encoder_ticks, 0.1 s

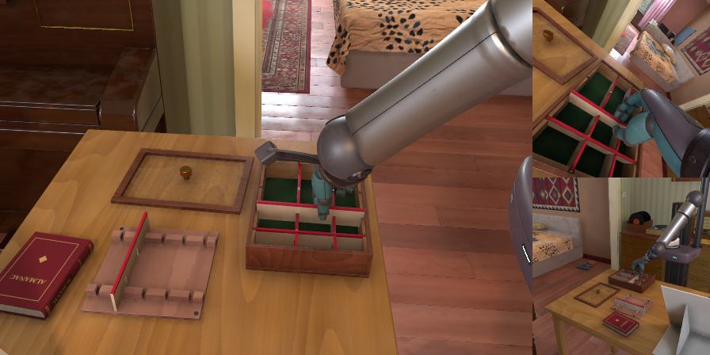R joints -54 44 -47 120 -18 34 114, 429 -36 59, 1 -7 -100, 12 -99 8, 13, tips 15 33 124, 24 61 125, 7 61 126, -10 40 65, -22 40 58. Torso joints 659. Camera 392 621 589, 16 -79 -59, -98 -21 1
1430,2548,1510,3416,1839,2437,3343,13,15,33,124,24,61,125,7,61,126,-10,40,65,-22,40,58,659

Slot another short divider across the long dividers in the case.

1454,2567,1524,3380,1849,2446,3332,3,15,37,124,24,56,125,7,55,125,-10,40,66,-21,39,59,659
